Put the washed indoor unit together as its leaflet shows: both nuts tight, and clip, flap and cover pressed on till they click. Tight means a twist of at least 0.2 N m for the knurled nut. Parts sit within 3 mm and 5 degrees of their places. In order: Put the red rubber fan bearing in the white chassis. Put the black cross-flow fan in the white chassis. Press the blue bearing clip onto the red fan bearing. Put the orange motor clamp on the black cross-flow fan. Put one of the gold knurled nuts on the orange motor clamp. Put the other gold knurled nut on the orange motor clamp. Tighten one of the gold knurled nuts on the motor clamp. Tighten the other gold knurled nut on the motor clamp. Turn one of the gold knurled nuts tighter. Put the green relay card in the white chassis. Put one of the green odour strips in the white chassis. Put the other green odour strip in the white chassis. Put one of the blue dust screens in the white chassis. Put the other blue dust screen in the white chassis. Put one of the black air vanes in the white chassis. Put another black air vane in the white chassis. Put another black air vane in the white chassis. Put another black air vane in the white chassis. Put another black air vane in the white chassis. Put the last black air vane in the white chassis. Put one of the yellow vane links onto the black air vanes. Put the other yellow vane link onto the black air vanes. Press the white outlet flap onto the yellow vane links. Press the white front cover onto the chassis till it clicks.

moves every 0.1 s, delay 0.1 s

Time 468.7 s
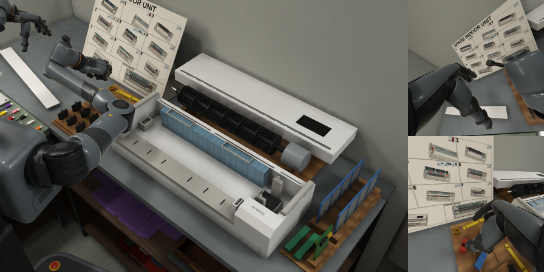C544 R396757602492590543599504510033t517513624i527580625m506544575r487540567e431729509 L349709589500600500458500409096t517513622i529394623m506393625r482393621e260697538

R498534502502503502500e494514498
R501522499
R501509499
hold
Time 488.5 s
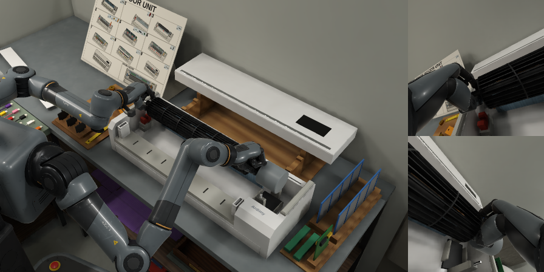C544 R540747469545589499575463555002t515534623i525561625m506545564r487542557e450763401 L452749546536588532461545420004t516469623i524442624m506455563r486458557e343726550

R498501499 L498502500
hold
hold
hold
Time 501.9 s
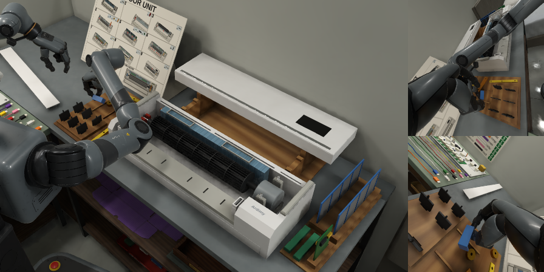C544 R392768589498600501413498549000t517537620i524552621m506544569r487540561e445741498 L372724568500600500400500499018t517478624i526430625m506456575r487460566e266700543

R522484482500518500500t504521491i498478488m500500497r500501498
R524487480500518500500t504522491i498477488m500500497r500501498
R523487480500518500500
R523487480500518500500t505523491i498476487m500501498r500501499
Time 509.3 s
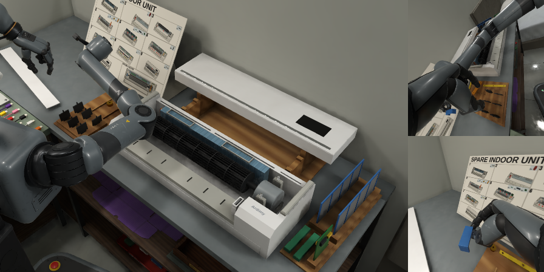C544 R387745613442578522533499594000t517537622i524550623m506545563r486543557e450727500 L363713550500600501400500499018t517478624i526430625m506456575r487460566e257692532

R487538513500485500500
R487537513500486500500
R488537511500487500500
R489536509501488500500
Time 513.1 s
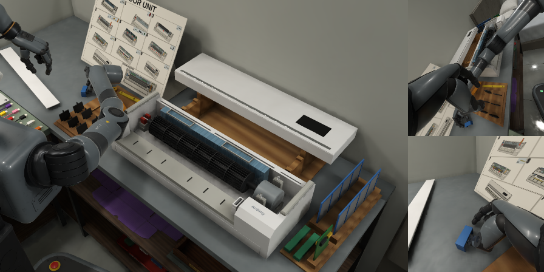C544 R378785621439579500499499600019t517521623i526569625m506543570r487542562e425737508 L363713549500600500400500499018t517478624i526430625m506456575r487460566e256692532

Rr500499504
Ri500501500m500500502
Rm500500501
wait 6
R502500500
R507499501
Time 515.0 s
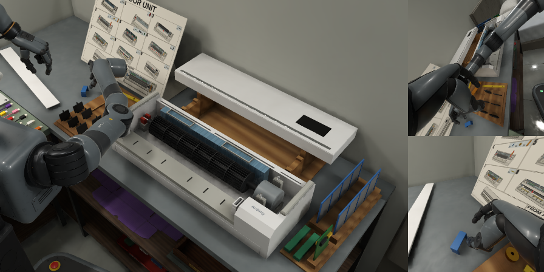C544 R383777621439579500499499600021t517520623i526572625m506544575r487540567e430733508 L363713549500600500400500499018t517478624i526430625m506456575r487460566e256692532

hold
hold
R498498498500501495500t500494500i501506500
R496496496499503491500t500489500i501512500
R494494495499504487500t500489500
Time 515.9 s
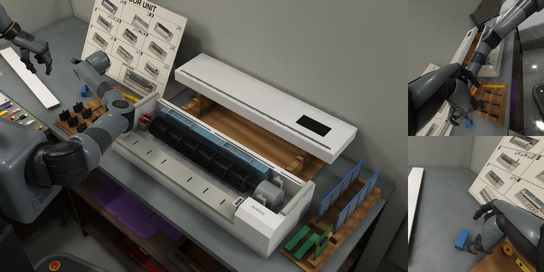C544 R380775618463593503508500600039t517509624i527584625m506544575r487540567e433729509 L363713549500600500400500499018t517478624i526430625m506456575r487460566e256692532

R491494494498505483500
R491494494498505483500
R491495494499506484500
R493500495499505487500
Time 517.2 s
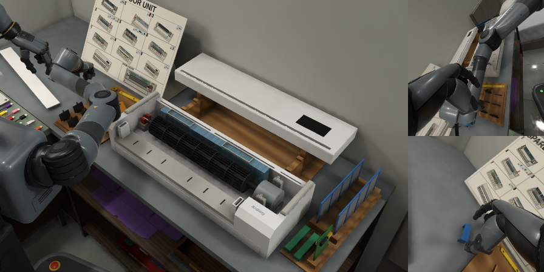C544 R375775614500600502521498598039t517509624i527584625m506544575r487540567e421723513 L363713549500600500400500499018t517478624i526430625m506456575r487460566e256692532

R498501500
hold
R500501500
hold
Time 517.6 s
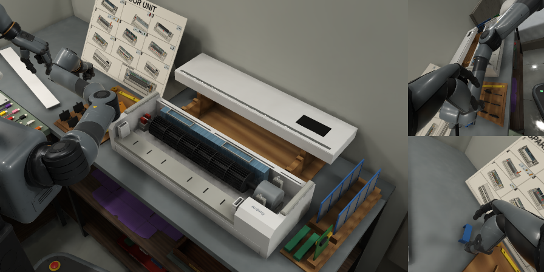C544 R375775614500600502520498598039t517509624i527584625m506544575r487540567e421723513 L363713549500600500400500499018t517478624i526430625m506456575r487460566e256692532

hold
hold
R499504500
R499508499e499499501
R500510499e499501501
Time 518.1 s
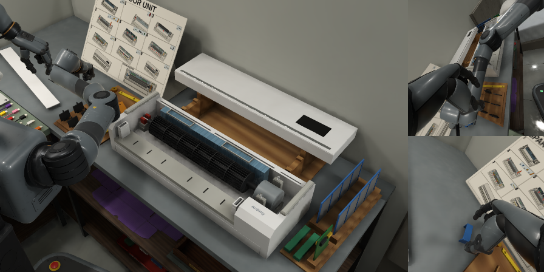C544 R374776614500600502520498598039t517509624i527584625m506544575r487540567e420723513 L363713549500600500400500499018t517478624i526430625m506456575r487460566e256692532

R501510500
R500511500
R500509500
R500507500
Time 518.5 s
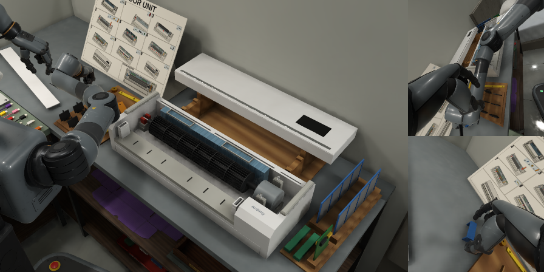C544 R374781614500600502520498598039t517509624i527584625m506544575r487540567e420724513 L363713549500600500400500499018t517478624i526430625m506456575r487460566e256692532

R500504500
R500502499
hold
hold
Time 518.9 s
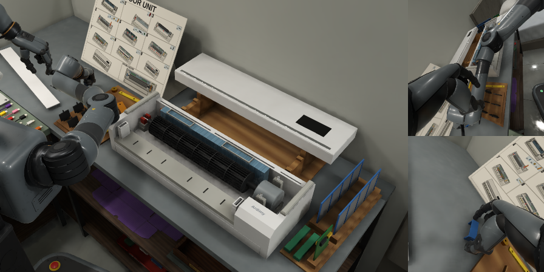C544 R374783614500600502520498598039t517509624i527584625m506544575r487540567e419726513 L363713549500600500400500499018t517478624i526430625m506456575r487460566e256692532

hold
Rt500507500i499495500
hold
Ri499495500
Rt500503500i499495500
Rt500502500i500495500
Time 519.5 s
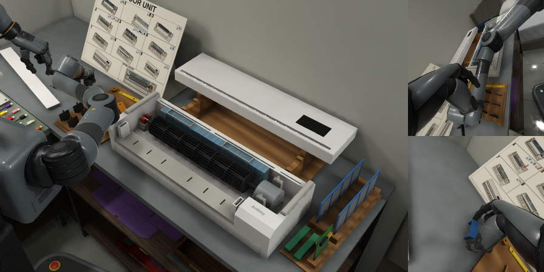C544 R374782614500600502520498598030t517515624i526579625m506544575r487540567e420726513 L363713549500600500400500499018t517478624i526430625m506456575r487460566e256692532

Rt500502500i500495500
Rt500503500i500495500
Rt500505499
Rt502517497i499484496m500500498r500500498
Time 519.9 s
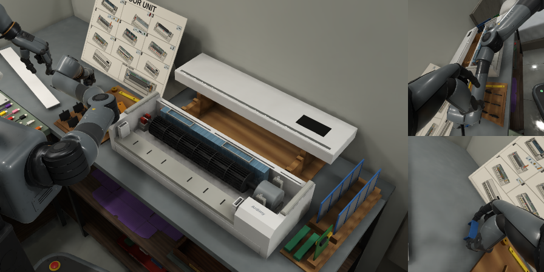C544 R374782614500600502520498598027t517516624i526574625m506544575r487540567e420726513 L363713549500600500400500499018t517478624i526430625m506456575r487460566e256692532

Rt503529493i498473491m500500497r500500497
Rt503531491i497470489 L499496497
Rt504533491i497469489m500500497r500500497 L496490491
R500492500500501500500m500500497r500500497 L493483483
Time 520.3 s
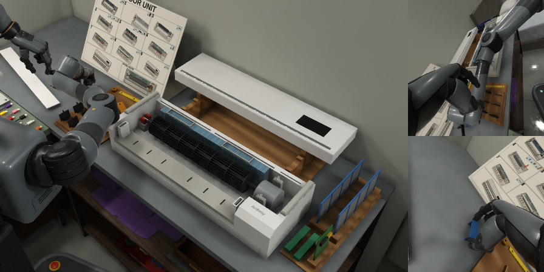C544 R374783614500600502520498598023t514519623i526573625m506544572r487540564e420726513 L363712549500600500400500499018t517478624i526430625m506456575r487460566e256691531

R500478500t507532491m500500497 L490476477
R500464500500502500500t508532491m500500497r500500497 L488472474
R501453499500504500500 L488471473
R501447498500505500500t509532491m500500497r500501497e504474501 L489475476
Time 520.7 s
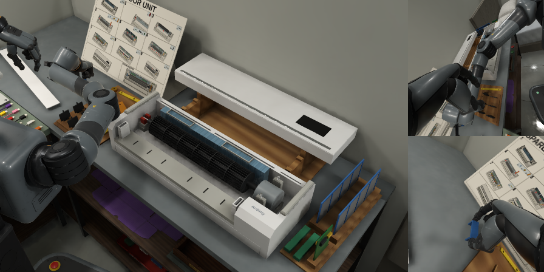C544 R375771614500600502522498597023t513519623i526572625m506544568r487540560e420722513 L358701539500600500400500499018t517478624i526430625m506456575r487460566e253687526

R504446496500506500500e505472501 L491479480
R511451489500506500500m500500497r500501498e515476499 L495486487
R522460480499507500500e528482494 L498493494
R532472473499509500500 L500497498
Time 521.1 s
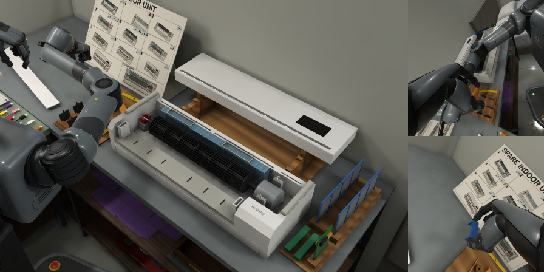C544 R378749611500600503531497595023t514519623i526572625m506544565r487542558e424711513 L355693531500600500400500499018t517478624i526430625m506456575r487460566e252685522

R538485467499509500500t508533490m500501499r500501499
R540494463499508500500
R540498462499508500500e544502477
R540499463499508500500e540501475
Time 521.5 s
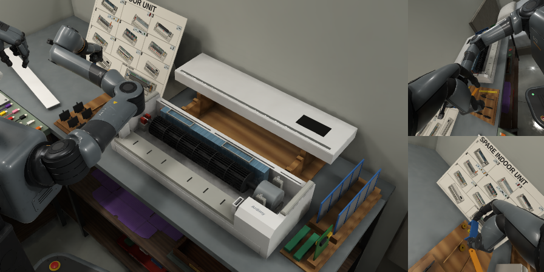C544 R394742596500600503543498590023t515519623i526572625m506545564r486543557e443709507 L355693531500600500400500499018t517478624i526430625m506456575r487460566e252685521

R540500463499508499500e538502473
R540500463499508499500e535502471
R540500463499508500500e533501468
R540500462498508500500
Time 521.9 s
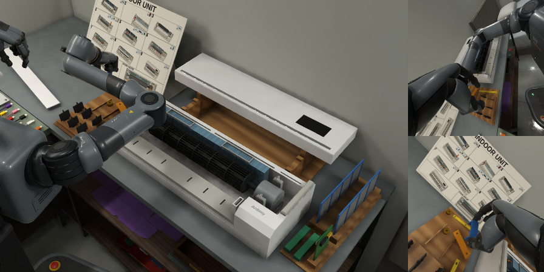C544 R411742579501600503554497584023t515519623i526573625m506545564r486543556e460710494 L355693531500600500400500499018t517478624i526430625m506456575r487460566e252685522

R540500462498508500500
R540499463499508500500
R540499463499508500500
R540500463499508500500e521492455
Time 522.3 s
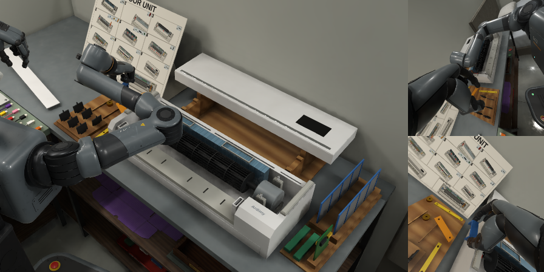C544 R429741563501600503563497577023t515519623i526573625m506545564r486543556e473710478 L355693531500600500400500499018t517478624i526430625m506456575r487460566e252685522

R540500462499508500500
R535508469499508500500
R526523483499508500500
R515533496499507500500
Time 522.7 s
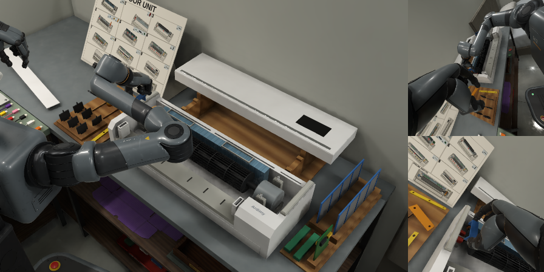C544 R445743548501600503572497569023t515519623i526573625m506545564r486543556e480708458 L355693531500600500400500499018t517478624i526430625m506456575r487460566e252685522

R504535507499505500500
R498527509
R498513504
R499503500
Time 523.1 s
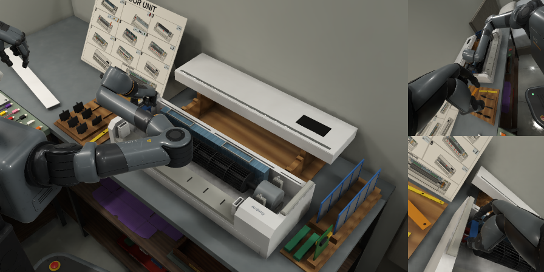C544 R446756550501600501576499565024t515519623i526573625m506545564r486543556e480714458 L355693532500600500400500499018t517478624i526430625m506456575r487460566e252685522

Rt508533490i497468488
hold
hold
hold
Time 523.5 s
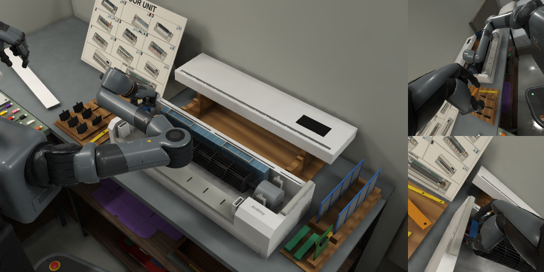C544 R446756550501600501576498565024t517519623i526572625m506545564r486543556e480714459 L355693531500600500400500499018t517478624i526430625m506456575r487460566e252685522

hold
R501501500499502501500
R501502500498503502500
R501503501498503502500
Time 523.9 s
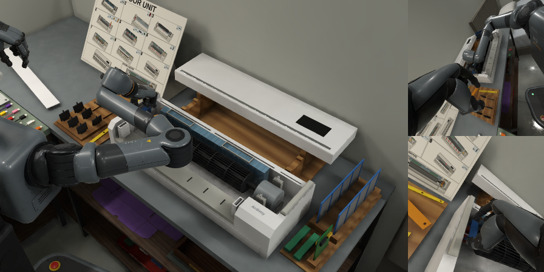C544 R447757550500600500577500563024t517519623i526572625m506545564r486543556e480714459 L355693531500600500400500499018t517478624i526430625m506456575r487460566e252685522

R501503501499503501500
R500502500499502501500
R500502500
R500503500500500500500
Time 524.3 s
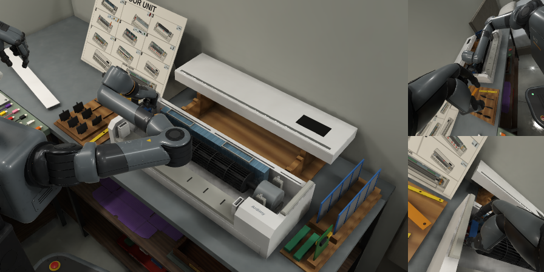C544 R447758551498600498580503561024t517519623i526572625m506545564r486543556e480715460 L355693531500600500400500499018t517478624i526430625m506456575r487460566e252685522

R500504500
R500504500
R500505500
R500507500
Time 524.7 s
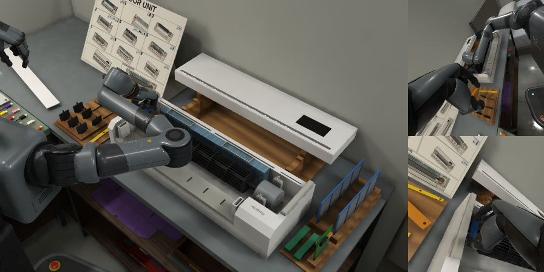C544 R447759551498600499579502561024t517519623i526572625m506545564r486543556e480716460 L355693531500600500400500499018t517478624i526430625m506456575r487460566e252685522

R500510500
R500511500
R500509500
R500505500
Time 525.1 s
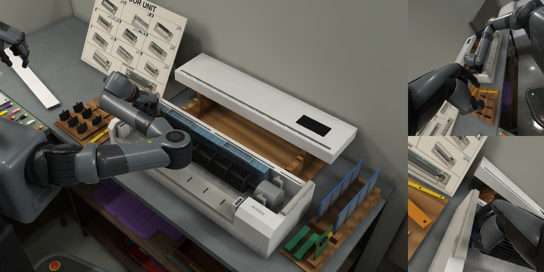C544 R447764551498600498579502561024t517519623i526572625m506545564r486543556e480717460 L355693531500600500400500499018t517478624i526430625m506456575r487460566e252685522

R500502500
hold
hold
R500505500
R500508500
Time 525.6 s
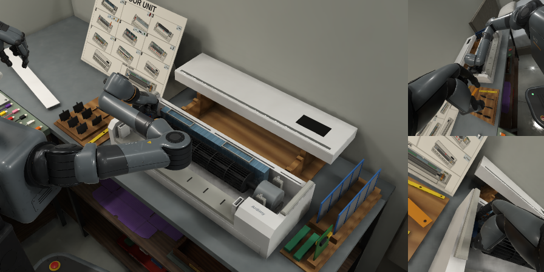C544 R447764551498600499579502561024t517519623i526572625m506545564r486543556e480718460 L355693531500600500400500499018t517478624i526430625m506456575r487460566e252685522

R500511499
R500515500e500502500
R500519500
R500522500t503533490i497469489
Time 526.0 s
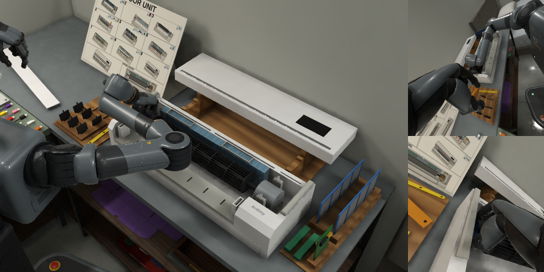C544 R447765551499600500580501561024t516518623i526572624m506545564r486543556e480718460 L354693531500600500400500499018t517478624i526430625m506456575r487460566e252685522

R500523500
R502502503500500500500
hold
hold
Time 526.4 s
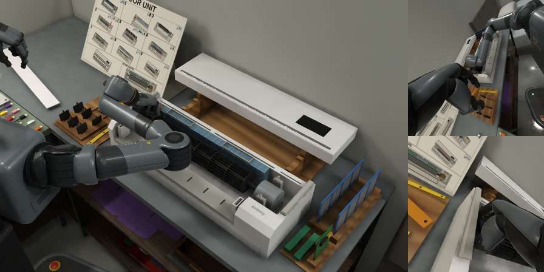C544 R447766551499600501580501560024t514518623i526571624m506545564r486543556e480718460 L354693531500600500400500499018t517478624i526430625m506456575r487460566e252685522

hold
hold
R501502501
R501504499498500500500
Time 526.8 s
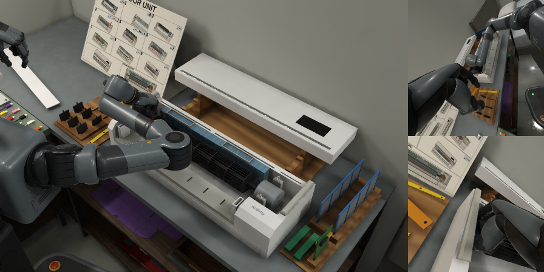C544 R447766551499600501580500561024t511517623i526570624m506545564r486543556e480718460 L355693531500600500400500499018t517478624i526430625m506456575r487460566e252685522

R501506497497499501500t510534491i498472489
hold
hold
hold
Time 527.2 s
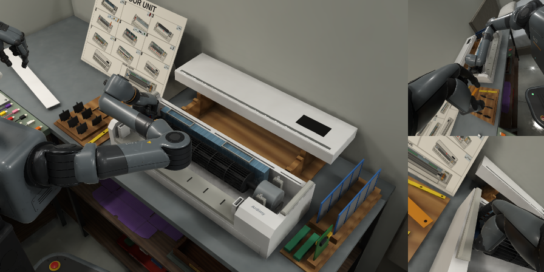C544 R447766551498600499579502561024t513518623i526571624m506545564r486543556e480718460 L355693531500600500400500499018t517478624i526430625m506456575r487460566e252685522

R500502499
R500500499
R500498499
R500497499
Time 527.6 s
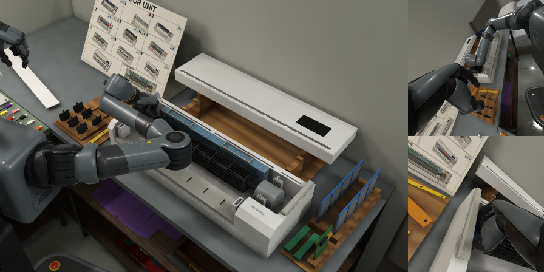C544 R447765551498600499579502561024t514518623i526571624m506545564r486543556e480718460 L355693531500600500400500499018t517478624i526430625m506456575r487460566e252685522

hold
hold
hold
R500493500
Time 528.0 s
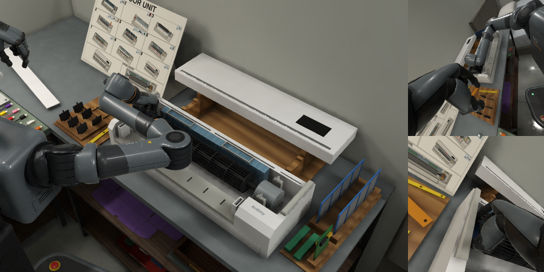C544 R447765551498600498579503561024t514518623i526571624m506545564r486543556e480718460 L355693531500600500400500499018t517478624i526430625m506456575r487460566e252685522

R500486500
R499483499
R500483500
R500489500
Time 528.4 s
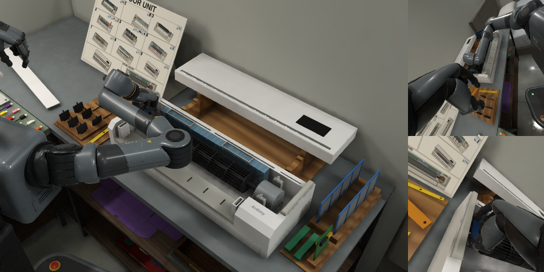C544 R447760551498600499579502561024t514518623i526571624m506545564r486543556e480716460 L355693531500600500400500499018t517478624i526430625m506456575r487460566e252685522

R501495500
hold
R500500500
hold
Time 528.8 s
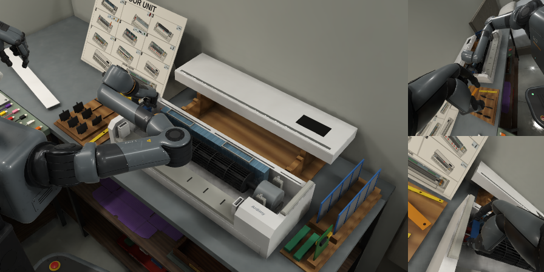C544 R447757551498600498579503561024t514518623i526571624m506545564r486543556e480715460 L355693531500600500400500499018t517478624i526430625m506456575r487460566e252685522

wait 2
R500501500501500500500
R500503500503501501500
R500504500504501501500
R499504500503501501500
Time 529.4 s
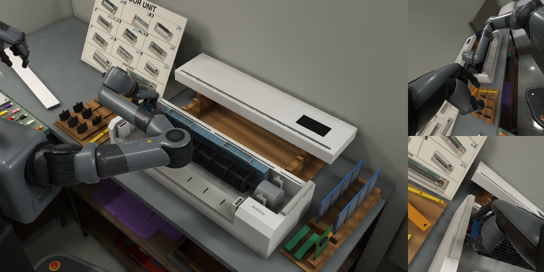C544 R447758551497600501580501561024t514518623i526571624m506545564r486543556e480715460 L355693531500600500400500499018t517478624i526430625m506456575r487460566e252685522

R499503500502501500500
R500503500
R500504500500500500500
R500504500
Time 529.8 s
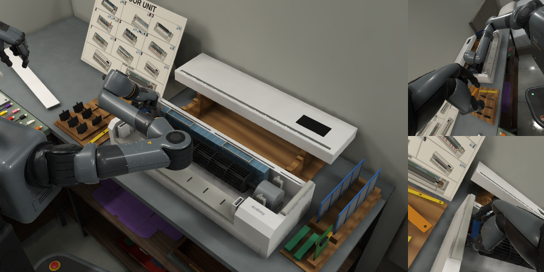C544 R447759551497600504580500560024t514518623i526571624m506545564r486543556e480716459 L355693531500600500400500499018t517478624i526430625m506456575r487460566e252685522

R500504500
R500505500
R500507500
R500509500e500499500
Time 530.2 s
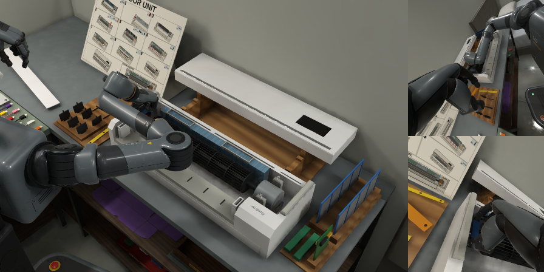C544 R447761551497600504580500560024t514518623i526571624m506545564r486543556e480717459 L355693531500600500400500499018t517478624i526430625m506456575r487460566e252685522

R500510500e500499500
R500509500e500504499
R500506499e500504499
hold
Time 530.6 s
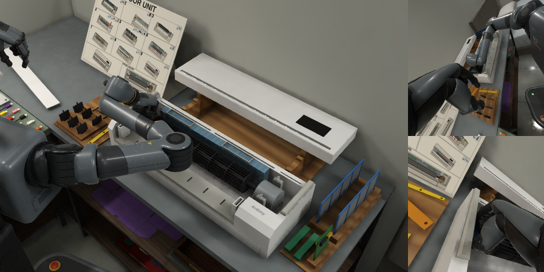C544 R447766551497600504580500560024t514518623i526571624m506545564r486543556e480718458 L355693531500600500400500499018t517478624i526430625m506456575r487460566e252685522

R500501500
hold
hold
R500504500
R500508500
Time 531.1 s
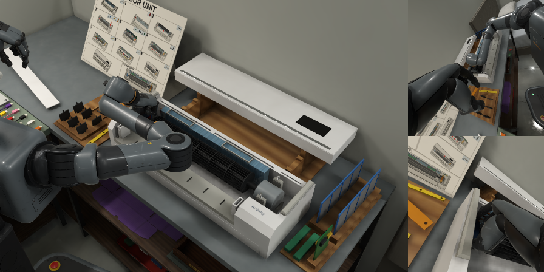C544 R447766551497600504580500560024t514518623i526571624m506545564r486543556e480718458 L355693531500600500400500499018t517478624i526430625m506456575r487460566e252685522

R500511500
R500515500
R500520500
R500525500t507533491i498470489
